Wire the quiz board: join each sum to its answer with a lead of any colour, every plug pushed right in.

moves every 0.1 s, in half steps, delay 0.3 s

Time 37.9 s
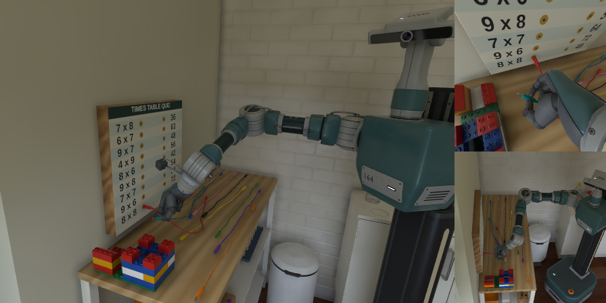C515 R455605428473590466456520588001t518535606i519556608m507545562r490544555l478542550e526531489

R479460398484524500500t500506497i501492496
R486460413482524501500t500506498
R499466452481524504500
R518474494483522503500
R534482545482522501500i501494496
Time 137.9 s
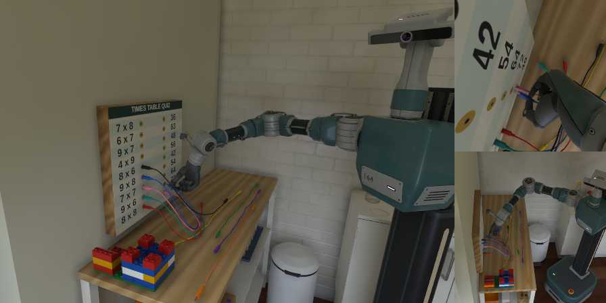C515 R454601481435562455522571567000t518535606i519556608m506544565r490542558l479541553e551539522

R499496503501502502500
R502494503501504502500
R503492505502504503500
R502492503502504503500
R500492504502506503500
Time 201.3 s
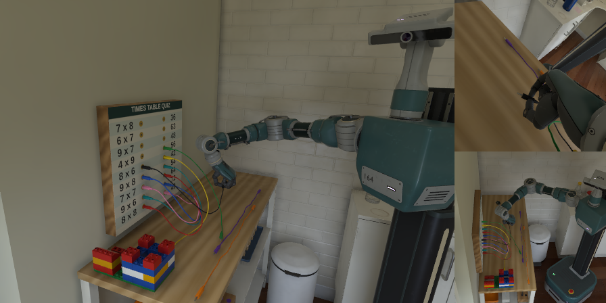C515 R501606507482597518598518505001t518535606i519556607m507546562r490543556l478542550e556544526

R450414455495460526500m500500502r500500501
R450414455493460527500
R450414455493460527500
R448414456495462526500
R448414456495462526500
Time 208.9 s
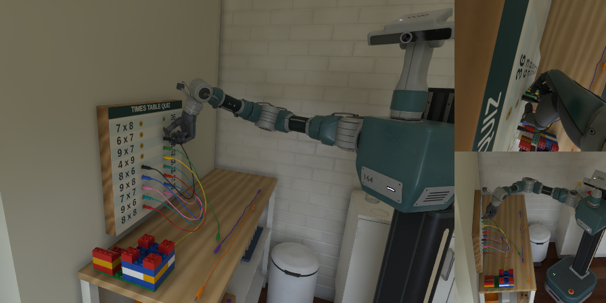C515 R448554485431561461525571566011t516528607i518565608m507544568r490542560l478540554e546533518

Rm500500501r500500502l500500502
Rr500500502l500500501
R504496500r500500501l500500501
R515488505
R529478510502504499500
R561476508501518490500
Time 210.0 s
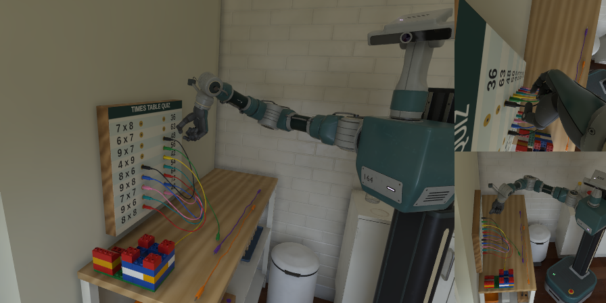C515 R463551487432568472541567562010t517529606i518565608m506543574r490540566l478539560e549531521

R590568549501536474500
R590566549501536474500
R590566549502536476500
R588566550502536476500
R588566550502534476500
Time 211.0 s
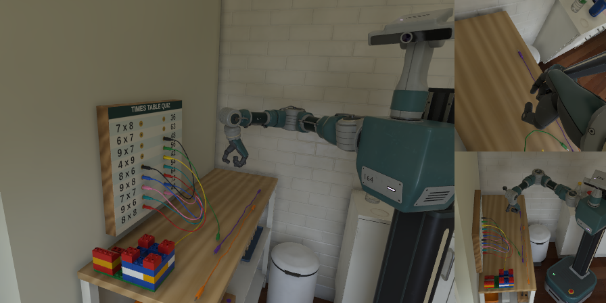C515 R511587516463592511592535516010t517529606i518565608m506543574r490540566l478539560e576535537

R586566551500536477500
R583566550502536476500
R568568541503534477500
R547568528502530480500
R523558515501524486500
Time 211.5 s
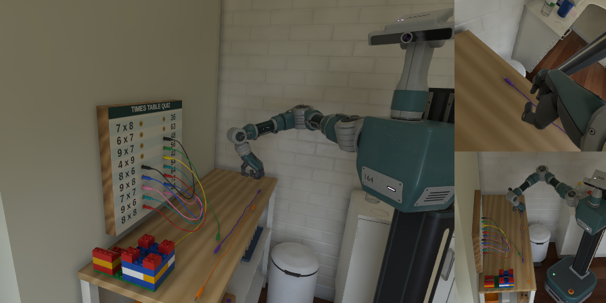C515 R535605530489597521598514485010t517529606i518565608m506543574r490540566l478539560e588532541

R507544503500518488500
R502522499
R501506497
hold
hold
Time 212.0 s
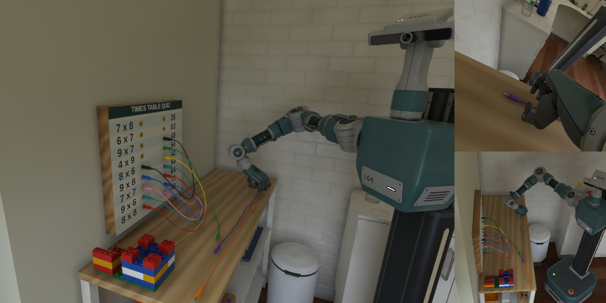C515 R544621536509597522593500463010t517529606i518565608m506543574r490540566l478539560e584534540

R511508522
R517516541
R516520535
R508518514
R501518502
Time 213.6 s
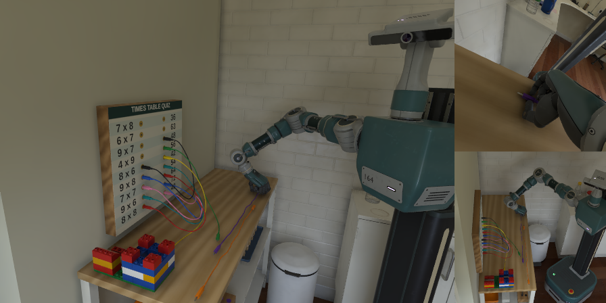C515 R546627543509597522593500463004t517533606i518561608m506543574r490540566l478539560e583535540

Rt501506496i502492495m500500499r500500499l500500499
Rt502515491i503485490m500500497r500500497l501500497
Rt503521485i505479484
Rt503520487i504481487m500500497r500500497l501501497
Rt502518490i503482490m500500497r500500497l501501497
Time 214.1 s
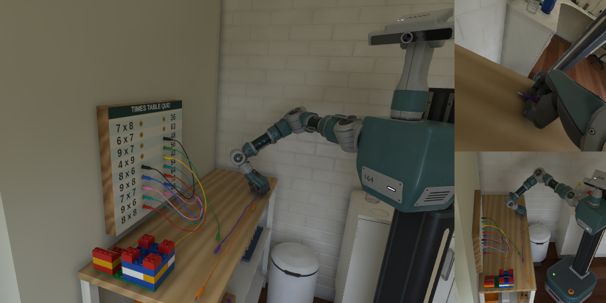C515 R546627543509597522593500463000t517535605i519557607m506543573r490540565l478539559e583535540

Rt502513493i503486492m500500497
Rt502515492i503484491m500500497r500500497l500500498
Rt502517489i504482488m500500497l500500498
R502498499t502518489i504481487m500500497r500501497l500500498
R503486498499496503500t502515491i503484489m500500497l500501498
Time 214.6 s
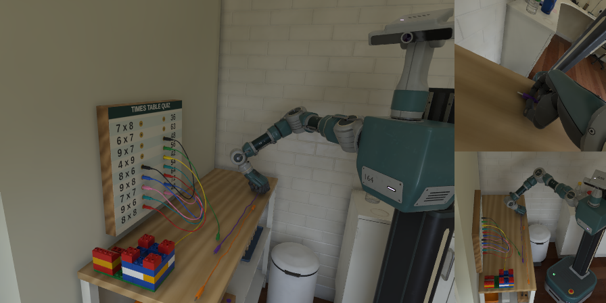C515 R546627542509597522593500463000t518536605i519556607m506543568r490540561l479540554e583535540

R502466496500490507500t501512493i502487492r500501498
R499444494500482512500t501507496i502491495m500501497r500501498l500501498
R491430489499476514500t500503498i500495497r500501497e543480509
R472426472499472517500t500502499i498496498r500501498l500501499e535490507
R453430456497472518500m500501500r499502499
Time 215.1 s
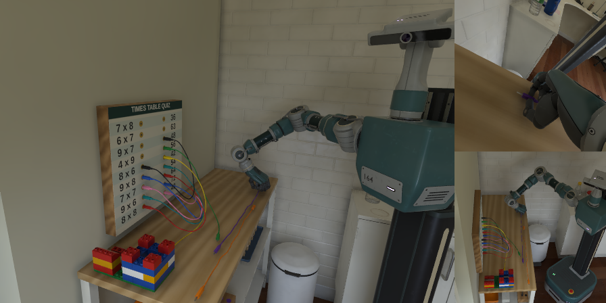C515 R546623542504597522595503468000t518536605i520556608m506544564r490541557l478541552e586534540

R438432446497470518500
R430434441497470518500t501505498
R429432440497470518500t500502499i500498499m500500501r500500501l500500501
R430432441497470518500t501503498i501497498
R430432441498470520500t500502499m500499502r500499501l501499501
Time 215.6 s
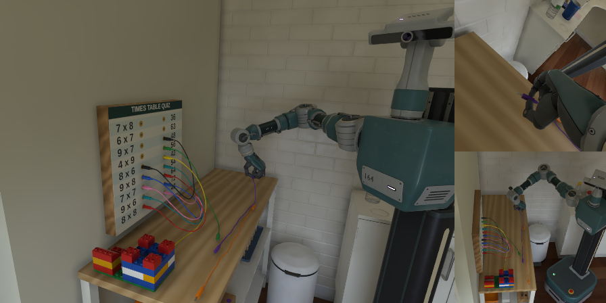C515 R534604532483597518598519493001t518535606i519556608m506545562r490543555l478542550e592531541

R429434440498468520500i500498498r500499501l501499501
R429434440498468520500i500498499
R430432441498470520500m500500501r500500501l500500501
R430432441498470520500t500503499i500497499r500500501
R430432441498470520500m500500501
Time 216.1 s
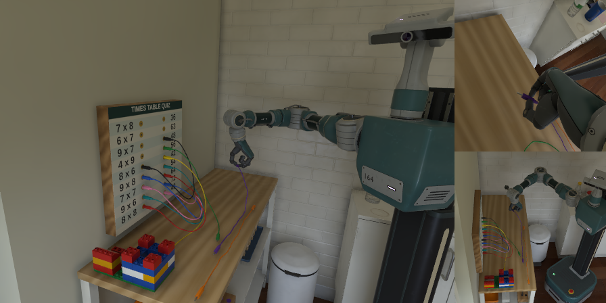C515 R514585516462592507591536520000t518535606i519556607m506544564r490542557l478541552e582533539

R430432441498470520500l501500501
R429434442498470520500i501496498
R430434441498468520500e446490472
R430432441498468520500t501504499
R429432442498470520500t501504498i501495498m500500499r500500499l500500499
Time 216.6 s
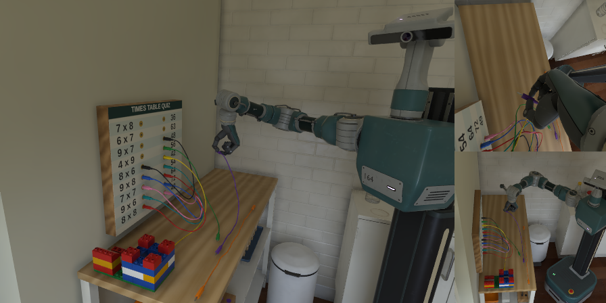C515 R493567500447584492574551543000t518535606i519556608m506544565r490542558l478541553e567535533

R429434442498470520500t501505498r500501499
R430438444496470521500t501506497i501494497m500501498r500501498l500500498e458482464
R430446453496470521500
R434472474498474520500t501507497i501493496l500501499
R439498495499476517500
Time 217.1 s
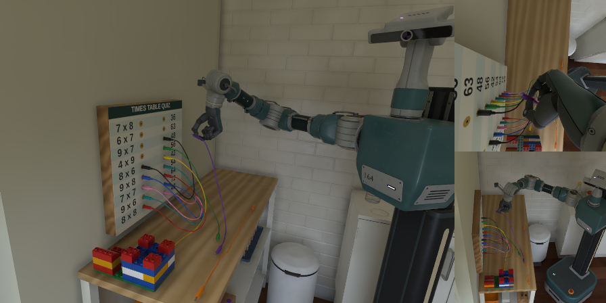C515 R473549484438574473549563560000t518535606i519556608m506544564r490543557l478541552e551532523

R451514508498482513500
R468516512498488508500
R485512509499494505500
Ri501494497
Rt500504498i500496498
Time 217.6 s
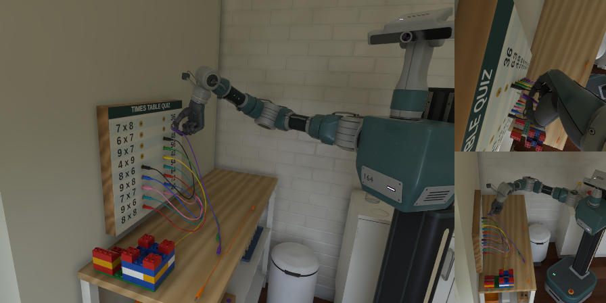C515 R456546479436564458527570566000t518535606i519556608m506545563r490543556l478542551e545530518

Rm500500501r500500501l501499501
Rt500503499m500499502
R500500500r500499502l501499502
R494500501501498502500
R489500502
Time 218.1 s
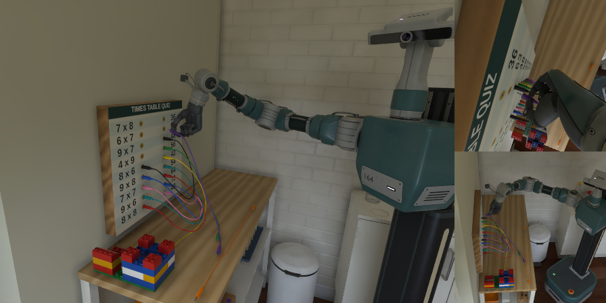C515 R455547480436563456524571566000t518535606i518556608m506545564r490543557l478542551e546531518

R489498502
R491498501
R496498500
R498498501501500502500
R498496501
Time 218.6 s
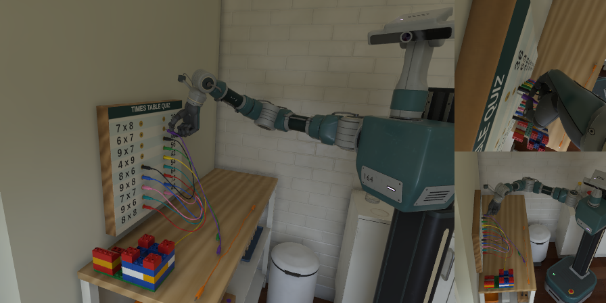C515 R452547481436563456523571567000t518535606i518556608m506544565r490542558l479541553e545531518

R498496501
R500496500501502502500
R502494503502504503500
R503492505500506504500
R503492505500506504500
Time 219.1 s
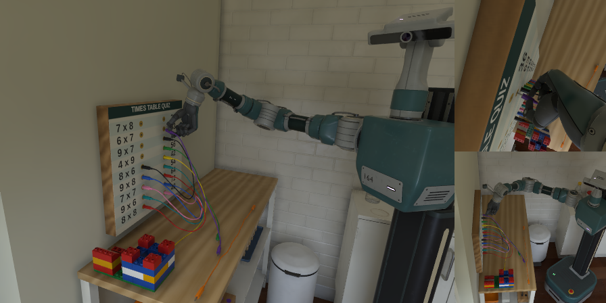C515 R451547482435563456523570567000t518535606i518556608m506544565r490542558l479541553e544531517

R502492503502504503500t501504498i501496498m500500501
R502494503502504503500
hold
hold
Rt501505497i501495497m500500499
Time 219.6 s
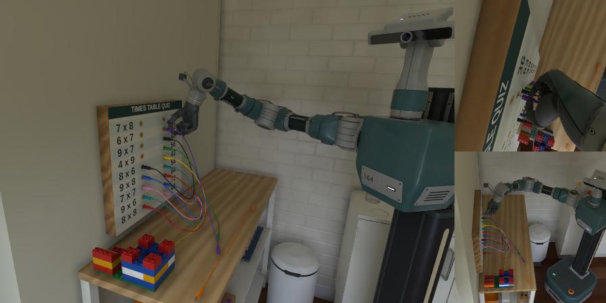C515 R451545483432561460523570567000t517535607i518556609m506544565r490542558l479541553e545531518

Rt501506497i501494497r500501499l500500499
Rt501507496i501493496m500501498r500501498l500501499
Rt502513493i502487492m500501500r500500499
R500498500t503521487i504481486
R498496501t504524484i505478483m501500500
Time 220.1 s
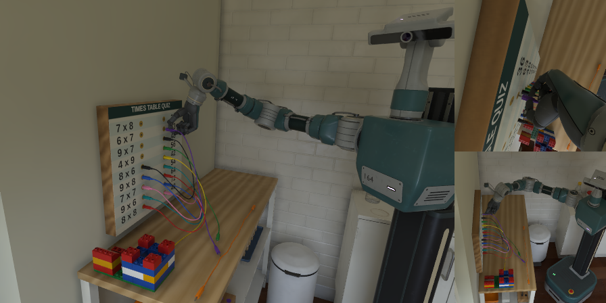C515 R451545484431561461524570567000t517535607i519556609m506544565r490542558l479541552e545531518

R493496500t505525482i504477481m500500499r500501499
R491496501i505477482l500500499
R491498501m500500499
R489498502m500500499
R488498503
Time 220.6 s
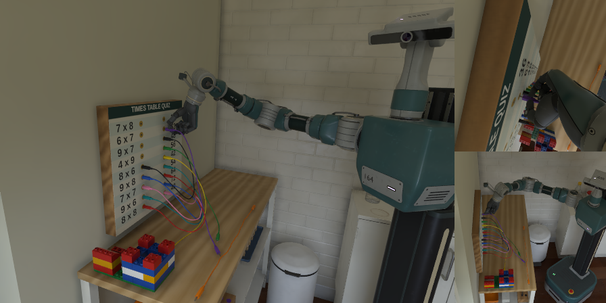C515 R450545484431561461524570567000t516535607i518556608m507545564r490543557l478542552e545531517

R488498503
R489500502
R489498502
hold
hold
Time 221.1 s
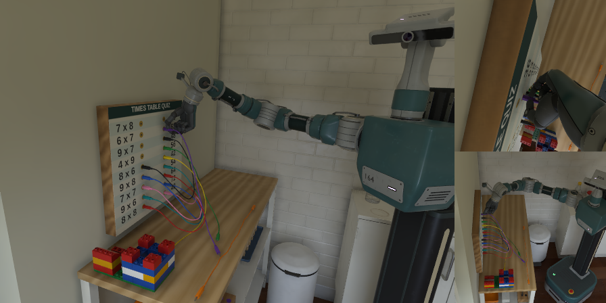C515 R448545485431561461524570567000t516535607i518556608m507545563r490543556l478542551e544531516

R499500498
R505500497
R507500496
R507498496t504520487i504482487
R507498496t501507496i501493496
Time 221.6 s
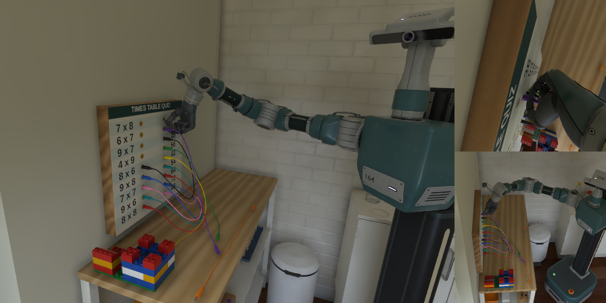C515 R448545485431560461524571567000t516535607i518556608m506545563r490543556l478542551e544531516

Rt500499500i500501500
Rt500498500
Rt500498500i500503500
Rt500497500i500503500
Rt500495500i499506500m500500502r500499501l500499501
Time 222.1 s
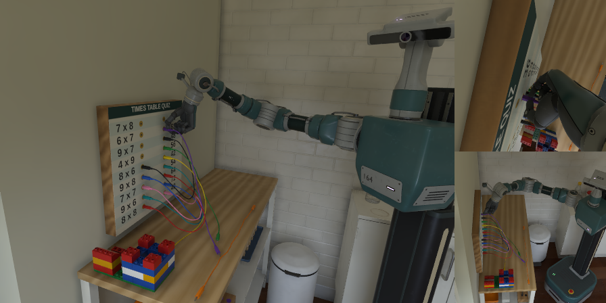C515 R448545485431561461524570567001t516534607i519556608m506545563r490543556l478542551e544531517

Rt501495500i499507500m500499505r500500503
Rt501497499m500498507r500498506l501498505
Rt501499499m500499507r500499503l501499504
Rm500500506r500499502
Rr500498503l500500502
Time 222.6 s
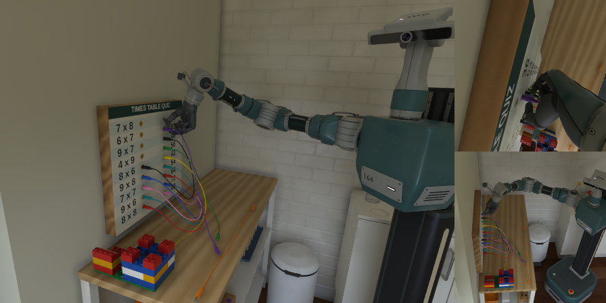C515 R449545484431561461524570567010t516529607i518564608m506544566r490543558l478541552e544531517

Rr500499505
Rm500500501r500499503l500500502
Rr500500502l500500502
R504496500
R513488506500498500500
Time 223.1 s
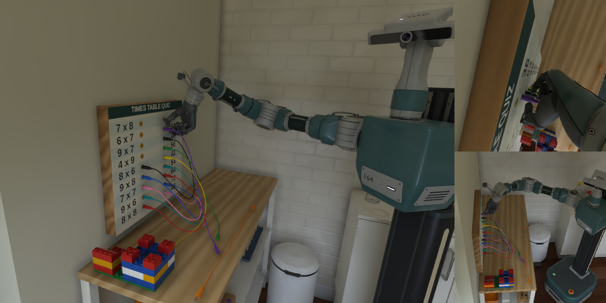C515 R449545484431561461524570567011t517528606i518565608m506544573r490540565l478540557e544531517

R527478510502496499500l501500501
R555476502510482501500
R578484486520468502500
R576508455523462503500
R562536424522462501500
R549554406522462501500
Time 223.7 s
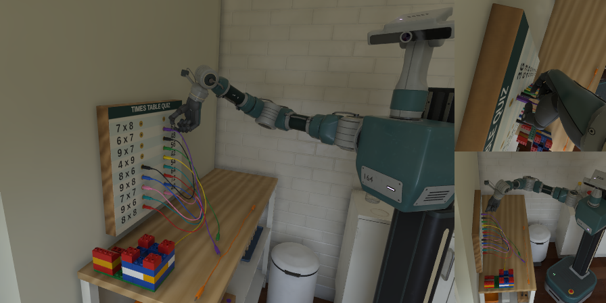C515 R454542485433562458519568570011t517528606i518566608m506543574r491540566l479540559e548530520

R546558401522464501500
R547558402522464501500e484510489
R548558404521464499500e479506484
R543558404522464501500
R541560404522464501500
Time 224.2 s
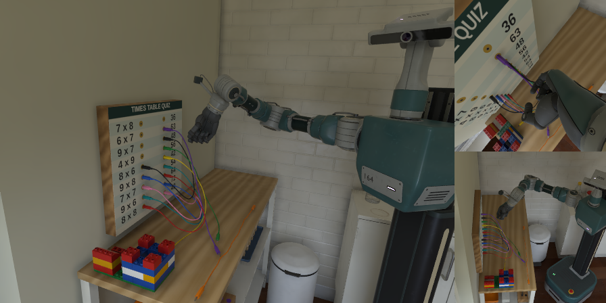C515 R471551466447570452491552585011t517528606i518566608m506543574r491540566l479540559e551533523

R536564404522464501500
R533566406520464502500
R528568406520464502500
R525570406522462501500
R522574408522464501500
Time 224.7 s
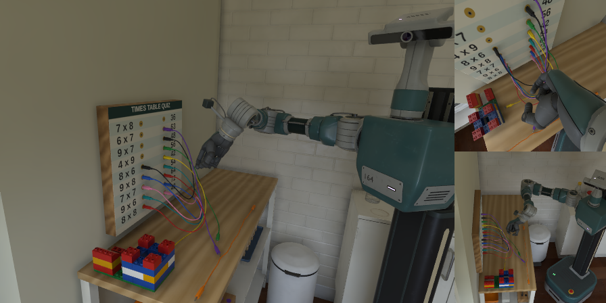C515 R482568441463580452461534586011t517528606i518566608m506543574r491540566l479540559e543536515

R519576407520464502500
R516578409520464502500
R513578408520464502500e467526422
R513580408520464502500e471522420
R512580411521464504500e477526418
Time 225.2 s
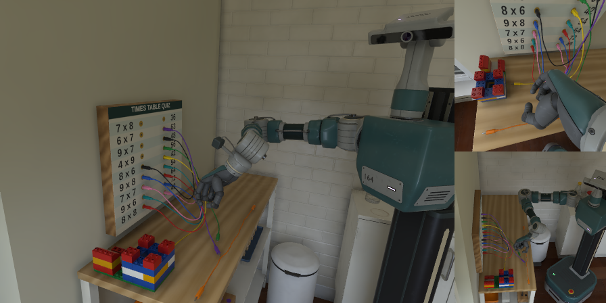C515 R489589416478588458434518573011t517528606i518566608m506543574r491540566l479540559e531544498

R509580429521466504500
R507576449520468502500
R505562474514474501500
R502542492510480501500
R501522502505490501500
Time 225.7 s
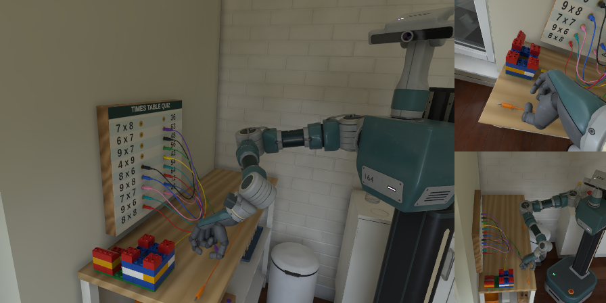C515 R492611393488595471413504549011t517528606i518566608m506543574r491540566l479540559e524551477

hold
hold
hold
R493508476
R484520458
